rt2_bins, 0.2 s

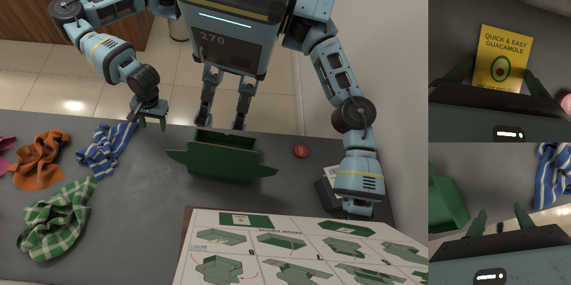R 460 -142 137, 16 2 -99, 17 -99 1, 60. L 664 559 15, 40 10 -91, 25 -97 0, 110. Base. Camera 806 186 896, -43 -12 -90, -34 94 3

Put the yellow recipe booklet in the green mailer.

0 128 128 128 128 128 128 117 128 128 128 129 129 128 30 128 128 128
